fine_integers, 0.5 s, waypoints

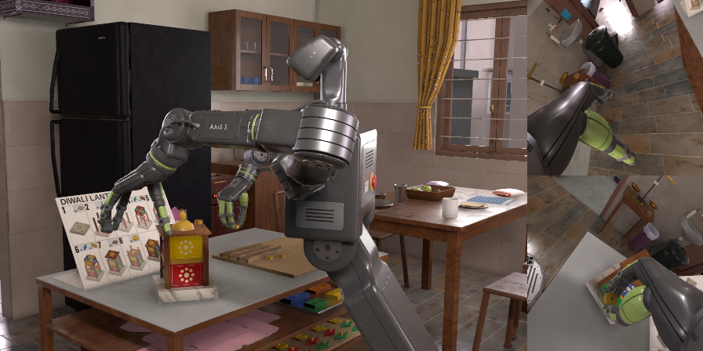R 359 -236 206, 0 1 -100, 47 89 1, 17, tips 14 25 124, 24 56 126, 6 57 125, -10 42 56, -22 42 51. L 313 399 326, 1 0 -100, -100 0 -1, 96, tips 15 12 123, 21 -106 124, 4 -106 125, -13 -107 122, -28 -104 102. Base. Camera -273 1419 574, 31 -94 -12, -95 -31 1
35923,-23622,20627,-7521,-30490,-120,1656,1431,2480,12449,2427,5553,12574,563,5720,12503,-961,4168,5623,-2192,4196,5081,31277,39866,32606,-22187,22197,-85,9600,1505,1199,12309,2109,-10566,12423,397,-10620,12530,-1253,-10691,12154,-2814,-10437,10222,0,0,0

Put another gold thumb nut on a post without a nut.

38723,-18299,24280,3177,-31188,-81,156,1562,3749,12170,2269,4897,12271,593,5194,12287,-1013,4265,5576,-2151,4158,5095,31328,39907,32579,-22182,22192,-107,9600,1502,1196,12309,2112,-10564,12424,396,-10618,12530,-1256,-10691,12154,-2816,-10435,10223,-3,4,-1
